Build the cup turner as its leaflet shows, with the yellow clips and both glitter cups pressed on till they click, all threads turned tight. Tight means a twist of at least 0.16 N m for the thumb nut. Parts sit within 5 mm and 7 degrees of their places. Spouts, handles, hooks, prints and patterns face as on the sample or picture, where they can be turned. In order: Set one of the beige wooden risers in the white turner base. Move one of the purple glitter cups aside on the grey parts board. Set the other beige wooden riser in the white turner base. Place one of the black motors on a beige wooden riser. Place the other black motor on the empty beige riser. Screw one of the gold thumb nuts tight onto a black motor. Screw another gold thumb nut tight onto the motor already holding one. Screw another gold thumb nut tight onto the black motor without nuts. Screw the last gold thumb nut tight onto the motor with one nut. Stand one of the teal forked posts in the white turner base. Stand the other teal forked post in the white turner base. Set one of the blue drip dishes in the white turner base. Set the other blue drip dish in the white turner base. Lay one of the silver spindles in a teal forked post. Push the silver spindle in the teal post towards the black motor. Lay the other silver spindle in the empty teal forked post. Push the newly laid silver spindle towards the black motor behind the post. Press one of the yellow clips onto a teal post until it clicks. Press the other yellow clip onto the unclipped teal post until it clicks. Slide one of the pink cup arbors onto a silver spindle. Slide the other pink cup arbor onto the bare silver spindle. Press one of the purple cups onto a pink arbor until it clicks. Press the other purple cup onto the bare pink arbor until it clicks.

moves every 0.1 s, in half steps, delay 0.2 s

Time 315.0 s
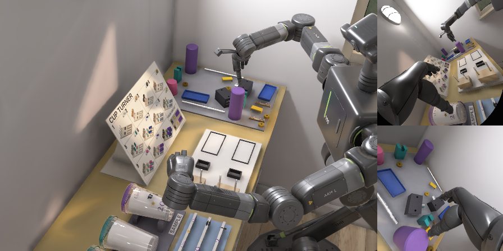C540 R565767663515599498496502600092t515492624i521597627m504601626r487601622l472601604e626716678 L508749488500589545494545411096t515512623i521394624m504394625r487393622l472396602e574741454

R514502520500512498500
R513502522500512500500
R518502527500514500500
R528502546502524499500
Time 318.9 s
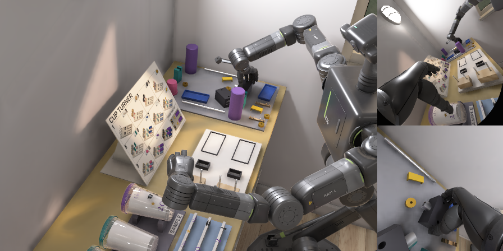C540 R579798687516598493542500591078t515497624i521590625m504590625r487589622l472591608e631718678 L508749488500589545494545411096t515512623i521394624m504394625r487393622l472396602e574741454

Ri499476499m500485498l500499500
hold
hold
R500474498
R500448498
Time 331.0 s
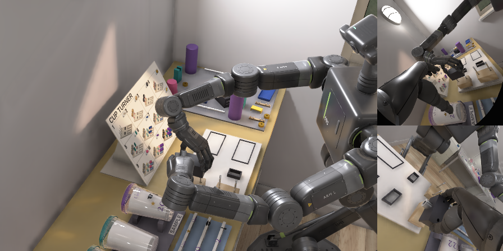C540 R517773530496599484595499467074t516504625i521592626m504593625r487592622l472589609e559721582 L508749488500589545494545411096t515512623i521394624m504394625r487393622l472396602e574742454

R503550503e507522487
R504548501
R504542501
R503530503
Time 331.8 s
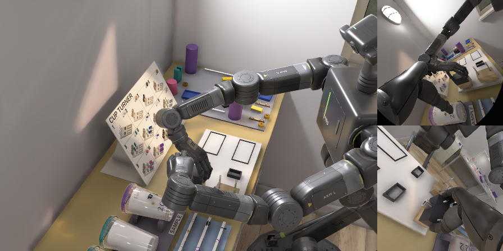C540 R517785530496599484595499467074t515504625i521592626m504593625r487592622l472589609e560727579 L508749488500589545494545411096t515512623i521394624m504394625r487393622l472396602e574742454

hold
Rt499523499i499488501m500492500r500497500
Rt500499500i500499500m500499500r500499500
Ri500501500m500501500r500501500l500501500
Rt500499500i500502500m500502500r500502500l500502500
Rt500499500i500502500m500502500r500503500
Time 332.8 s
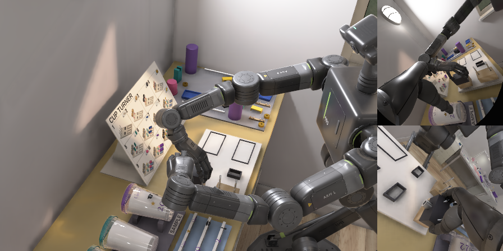C540 R517786530496599484595499467080t515500625i521596626m504595625r487596622l472591608e560727578 L508749488500589545494545411096t515512623i521394624m504394625r487393622l472396602e574742454

Rt500499500
hold
hold
Le501494494
Le504488482
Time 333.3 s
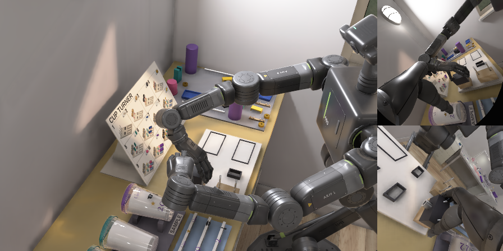C540 R517786530496599484595499467095t515492624i521601626m504602625r487602622l473598605e560727578 L508749488500589545494545411096t515512623i521394624m504394625r487393622l472396602e574742454

Le506482473
Le507478469
Le507476469
Le506474473
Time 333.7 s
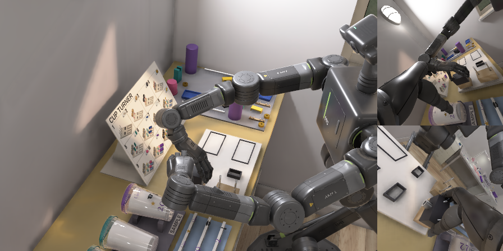C540 R517785530496599484595499467094t515492624i521601626m504602625r487602622l473598605e560727578 L508749488500589545494545411096t515512623i521394624m504394625r487393622l472396602e575740451

Le506472475
Le505470477
Le505470479
Le504470482
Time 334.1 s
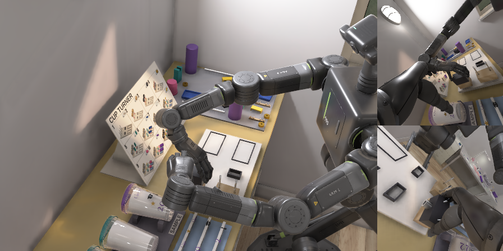C540 R517785530496599484595499467094t515492624i521601626m504602625r487602622l473598605e560727578 L508749488500589545494545411096t515512623i521394624m504394625r487393622l472396602e577736446

Le504468484
Le503468486
Le503470488
hold
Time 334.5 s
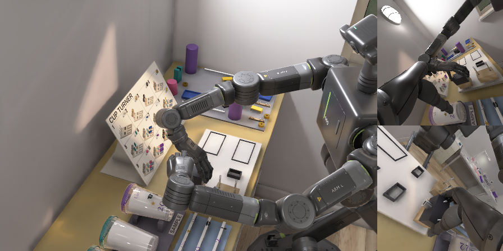C540 R517785530496599484595499467094t515492624i521601626m504602625r487602622l473598605e560727578 L508749488500589545494545411096t515512623i521394624m504394625r487393622l472396602e578730441

hold
hold
R504476499t500502500i500499500m500498500r500499500l500497502
R507458497500502500500t500507500i500493500m500493500r500493500l500494503
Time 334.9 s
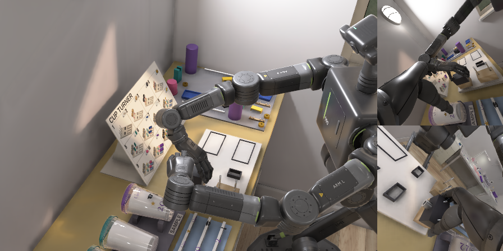C540 R517786530496599484595499467094t515492624i521601626m504602625r487602622l473598605e560727578 L508749488500589545494545411096t515512623i521394624m504394625r487393622l472396602e578726440

R514456509498510500500t500511500i500489500m500488500r500489500l500495502
R527472527498518500500t500511500i500490500m500488500r500489500
R534480541499522498500t500503500i500501500m500499500r500495500
R539482552500528498500t500508500i500497500m500498500r500496500l500497501e500490623
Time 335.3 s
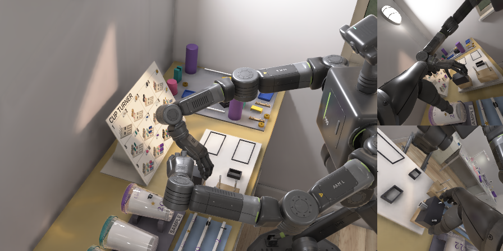C540 R518780530495599484594499466081t515499625i521594626m504595625r487595622l473593608e559724583 L508749488500589545494545411096t515512623i521394624m504394625r487393622l472396602e578726440

R547484562501534496500t500509500i500496500m500498500e513490632
R555484574499540496500t500501500i500500499l500498501e524490645
R558484577499542496500t500498500i500498500
R558484579499542496500
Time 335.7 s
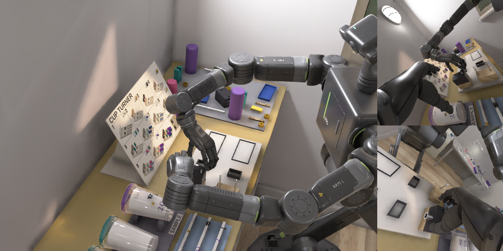C540 R524777539494599486586498449066t515508625i521589626m504590626r487588622l473590609e558723608 L508749488500589545494545411096t515512623i521394624m504394625r487393622l472396602e578726440

R558486579499542496500i500497500
R556486579499542496500
R556486577499540494500e568486604
R556484577501540494500
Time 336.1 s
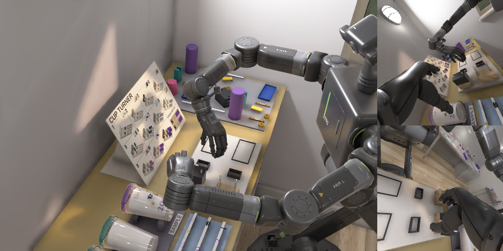C540 R534774554492599487568496427066t515507625i521587626m504588626r487588622l473590609e567721635 L508749488500589545494545411096t515512623i521394624m504394625r487393622l472396602e578726440

R556484577501540494500
R554486576501542496500
R548486577499542496500
R543484580499542496500
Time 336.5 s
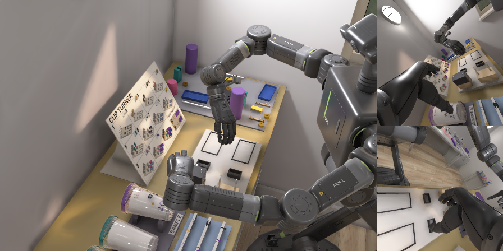C540 R545772569492599490546495411066t515507625i521587626m504588626r487588622l473590609e581719654 L508749488500589545494545411096t515512623i521394624m504394625r487393622l472396602e578726440

R539484581501540496500
R534484584501540496500
R528486584501540496500
R523486587501542496500
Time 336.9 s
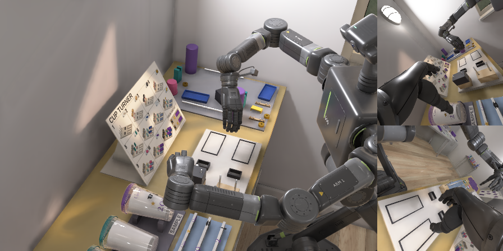C540 R553769584492599492520494402066t515507625i521587626m504588626r487588622l473590609e600718668 L508749488500589545494545411096t515512623i521394624m504394625r487393622l472396602e578726440

R519486588501542496500
R512486591501542496500
R508484592501542496500
R503484593501542494500
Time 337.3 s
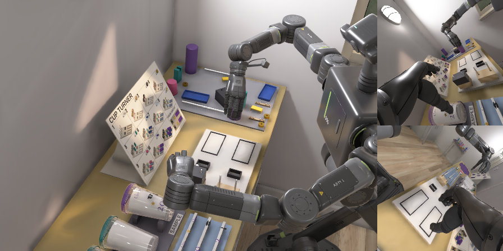C540 R557767601492600495492494400066t515507625i521587626m504588626r487588622l473590609e619717676 L508749488500589545494545411096t515512623i521394624m504394625r487393622l472396602e578726440

R501484593501540494500
R499486594501540496500e565504505
R499486594503542497500e561506502
R501486595503542497500e555508500
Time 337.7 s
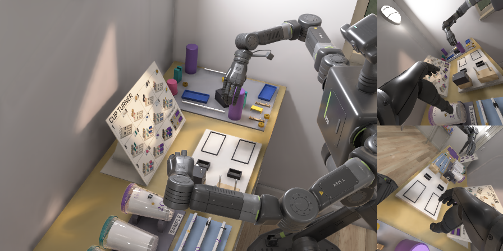C540 R558764619494600497465495406066t515507625i521587626m504588626r487588622l473590609e635716679 L508749488500589545494545411096t515512623i521394624m504394625r487393622l472396602e578726440

R501484595501542496500e548506497
R501484595501542496500
R499486594501542496500
R497492592503540497500
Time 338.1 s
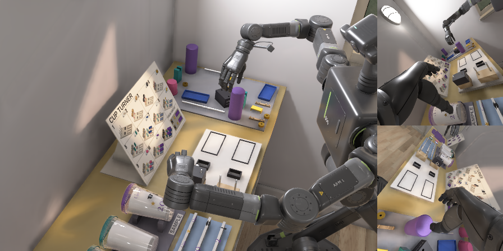C540 R558762637496600498441496419066t515506625i521587626m504588626r487588622l473590609e646718678 L508749488500589545494545411096t515512623i521394624m504394625r487393622l472396602e578726440

R497506592503540497500
R499534578503534497500
R500564564500528498500
R502586537500516498500e508504500
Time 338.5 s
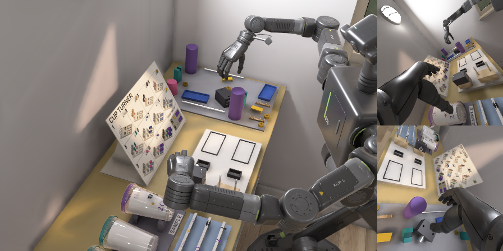C540 R557761655498600500422499438066t515506625i521587626m504588626r487588622l473590609e652718678 L508749488500589545494545411096t515512623i521394624m504394625r487393622l472396602e578726440

R502596519500510500500
R501584502
R500570498502500500500
R501544496
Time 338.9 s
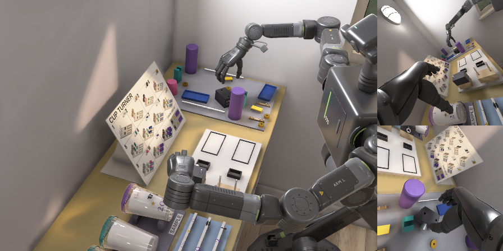C540 R557776665500600500414500450066t515506625i521587626m504588626r487588622l473590609e653718678 L508749488500589545494545411096t515512623i521394624m504394625r487393622l472396602e578726440

hold
hold
hold
hold
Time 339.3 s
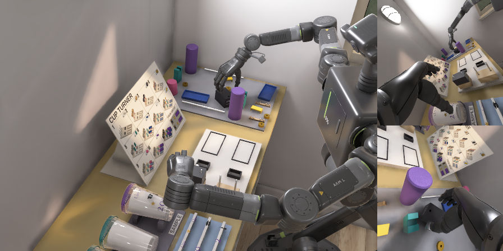C540 R557786665500600500414500450066t515506625i521587626m504588626r487588622l473590609e651718678 L508749488500589545494545411096t515512623i521394624m504394625r487393622l472396602e578726440

hold
hold
R499496496
R497496493
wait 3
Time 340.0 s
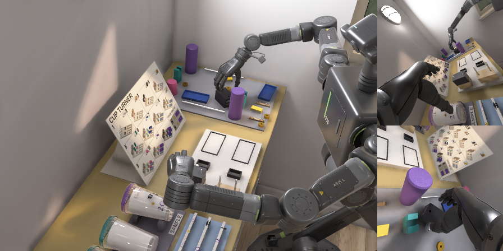C540 R557786664500600500414500450066t515506625i521587626m504588626r487588622l473590609e651718678 L508749488500589545494545411096t515512623i521394624m504394625r487393622l472396602e578726440

R500510498
R500524498498502500500
R500538498
R500544498
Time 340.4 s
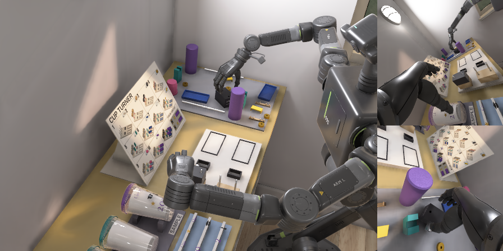C540 R557787664500600500414500450066t515506625i521587626m504588626r487588622l473590609e651718678 L508749488500589545494545411096t515512623i521394624m504394625r487393622l472396602e578726440

R500542498
R502534499
R503518497
R502506499
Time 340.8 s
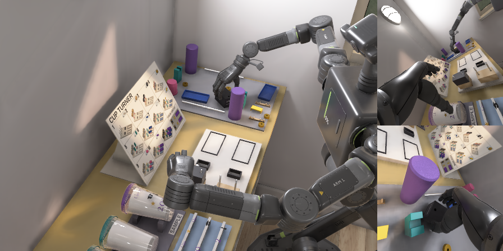C540 R556795664500600499413500450066t515506625i521587626m504588626r487588622l473590609e648718678 L508749488500589545494545411096t515512623i521394624m504394625r487393622l472396602e578726440

hold
Rt500501500i500498500m500497500r500498500l500498500
Rt500507500i500492500m500492500r500492500l500492500
Rt500510500i500489500m500488500r500488500l500489500
Rt500510500i500489500m500488500r500488500l500489500
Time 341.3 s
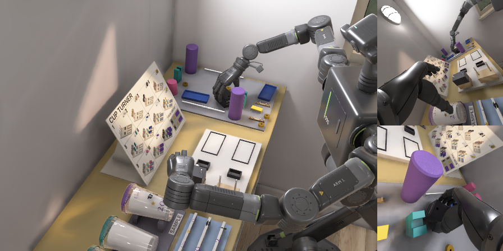C540 R557797664500600500413500450065t515507625i521587626m504587626r487588622l473589609e647718678 L508749488500589545494545411096t515512623i521394624m504394625r487393622l472396602e578726440

Rt500510500i500489500m500489500r500489500l500490500
Rt500505499i500497499m500499499r500499499l500496500
Rt501524495i500491498m501497498r501497499
Rt503540489i500484496m501493497r501495499
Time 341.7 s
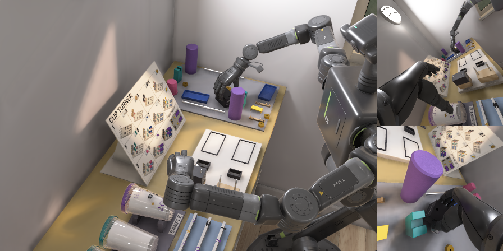C540 R556797664500600500413500450048t515513625i521576626m504576626r487575622l473576609e647718678 L508749488500589545494545411096t515512623i521394624m504394625r487393622l472396602e578726440

Rt503542487i499479495m501490497r501495499l500498500
Rt502542486i499475494m500486497l500497500
Rr500494499
Rl500497500
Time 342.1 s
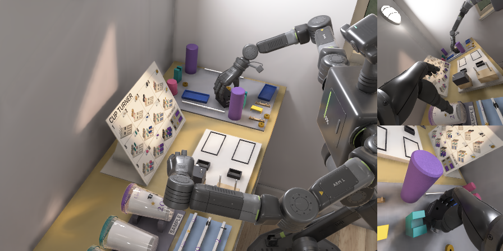C540 R557797664500600500413500450046t517516624i521577625m504577625r488576622l473575609e647718678 L508749488500589545494545411096t515512623i521394624m504394625r487393622l472396602e578726440

Rm501486496l501497500
hold
R500484498
R500464498t500542485
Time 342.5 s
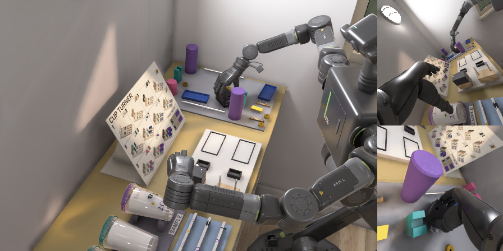C540 R557797664500600500413500450045t517516625i520577625m504576626r487575622l472573609e647718678 L508749488500589545494545411096t515512623i521394624m504394625r487393622l472396602e578726440

R500432498
R501400496e530502497
R501380496e532504495
R500374498e519502496
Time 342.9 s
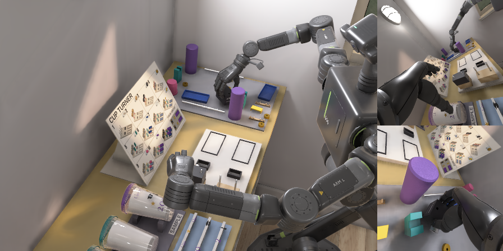C540 R556792664500600499413500450045t517516624i520577625m504576625r487575622l473572609e649717678 L508749489500589545494545411096t515512623i521394624m504394625r487393622l472396602e578726440

R502376499t499542485r501494499e511502498
R500372498
R500376490
R499380477500498500500
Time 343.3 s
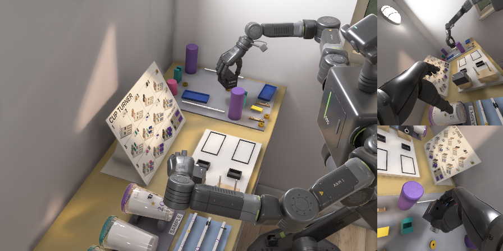C540 R557769664500600500413500450045t517516624i520577625m504576625r487575622l473572609e653718677 L508749488500589545494545411096t515512623i521394624m504394625r487393622l472396602e578726440

R498398448500492500500
R497428417500488500500
R497462390500484498500
R497492380500484500500t499542485
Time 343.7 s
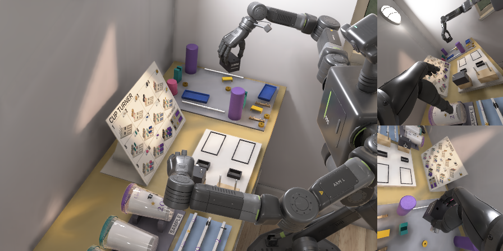C540 R556747660500600499414499449045t516516624i520576625m504576625r487576622l473572609e650717678 L508749488500589545494545411096t515512623i521394624m504394625r487393622l472396602e578726440

R496508376500482500500
R496516376500484500500
R496516376500484500500
R496516376500484500500
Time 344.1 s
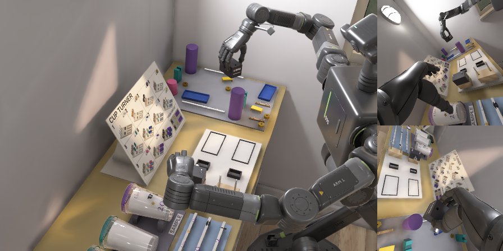C540 R555743639500600500420500440045t516515624i520576625m504576625r487576622l473572609e644716679 L508749488500589545494545411096t515512623i521394624m504394625r487393622l472396602e578726440

R496514376500482502500
R496514376500482502500
R498516376498482500500
R497516378498484500500e399494477
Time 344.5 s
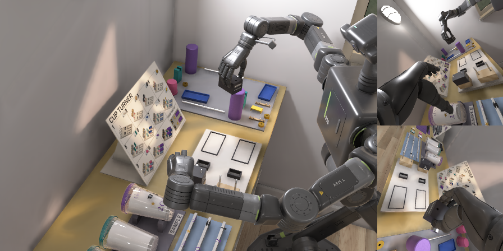C540 R554747615500600500427500432045t515515624i520576625m504576626r487576622l473572609e631715678 L508749488500589545494545411096t515512623i521394624m504394625r487393622l472396602e578726440

R497514378500484500500e396490470
R495514378500484502500e394488461
R498514376500482502500
R497516378500482500500
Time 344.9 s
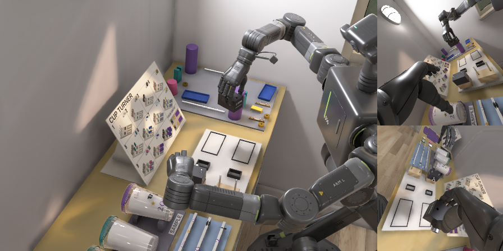C540 R553750592501600500435500424045t515515624i520576625m504576626r487576622l473572609e612714674 L508749488500589545494545411096t515512623i521394624m504394625r487393622l472396602e578726440

R497514378500484500500
R495514378500484500500e394498418
R497514378500484502500e403500414
R497516378500482502500e410500408
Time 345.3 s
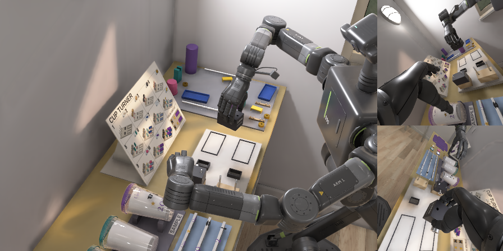C540 R552754569501600500444501417045t515515624i520576625m504576626r487576622l473572609e591714662 L508749488500589545494545411096t515512623i521394624m504394625r487393622l472396602e578726440

R498516376498482501500e418506401
R495516378498484500500e426504393
R495514378498484501500e435508389
R497514380500484502500e446506389
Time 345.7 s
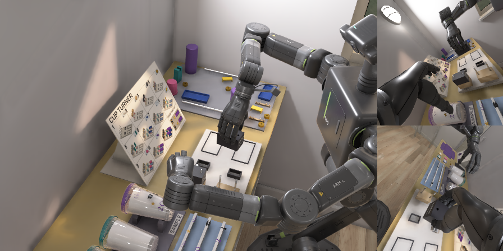C540 R551757545501600500454501411045t515515624i520576625m504576626r487576622l473572609e573714644 L508749488500589545494545411096t515512623i521394624m504394625r487393622l472396602e578726440

R499520399500486502500
R499530432500490500500
R500530465
R500516490498498501500
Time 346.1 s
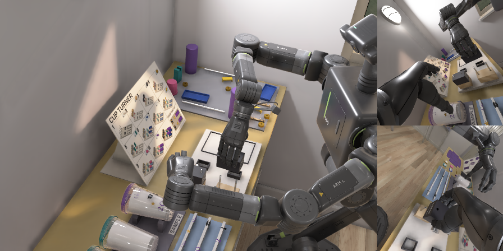C540 R550761522501600500464500407045t515515624i520576625m504576626r487576622l473572609e562715624 L508749488500589545494545411096t515512623i521394624m504394625r487393622l472396602e578726440

hold
Rt500542486i500476494l499498500
hold
hold
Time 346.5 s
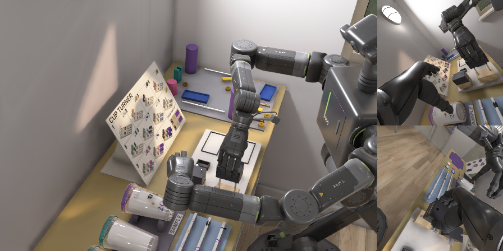C540 R550765517500600500466500406045t515515624i520576625m504576626r487576622l473572609e561718619 L508749488500589545494545411096t515512623i521394624m504394625r487393622l472396602e578726440

hold
R503498505
R503498507t501543486i500476494l500498500
hold
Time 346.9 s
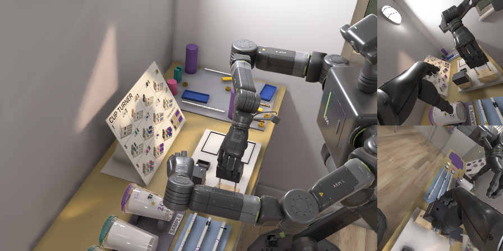C540 R550765517500600500466500406045t515515624i521576625m504576626r487576622l472571609e561718619 L508749488500589545494545411096t515512623i521394624m504394625r487393622l472396602e578726440

hold
hold
R501500502
R503502503501498502500
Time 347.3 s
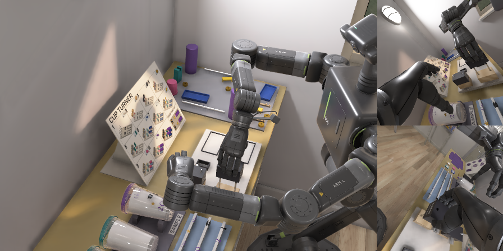C540 R550765518500600500466500406045t515515624i522576625m504576626r488576622l472571609e561718620 L508749488500589545494545411096t515512623i521394624m504394625r487393622l472396602e578726440

R503506503501498504500
R504506501501498506500
R504508501501498506500
R504508501
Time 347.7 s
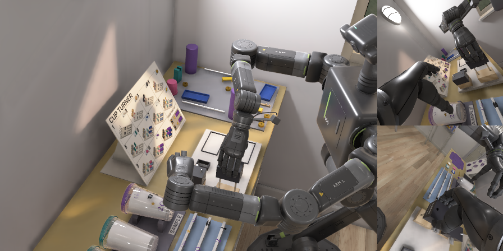C540 R550766518499600500467500406045t515515624i522576625m504576626r488576622l472571609e561718620 L508749488500589545494545411096t515512623i521394624m504394625r487393622l472396602e578726440

R503510503
R501510502
R501510502t502543486r500493498l501499500
R501510502
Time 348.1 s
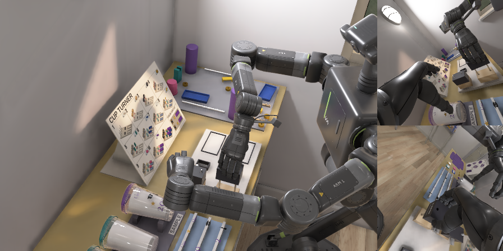C540 R551768518496600501467499405045t515515624i522576625m504576626r488576622l472571609e561719620 L508749488500589545494545411096t515512623i521394624m504394625r487393622l472396602e578726440

R502510500
R501510502
R501510502
hold
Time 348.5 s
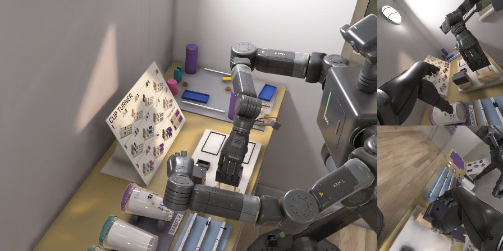C540 R550771518497600500467499405045t515515624i522576625m504576626r487576622l473571609e561721620 L508749488500589545494545411096t515512623i521394624m504394625r487393622l472396602e578726440

hold
hold
R504516501
R504534501
R503550503
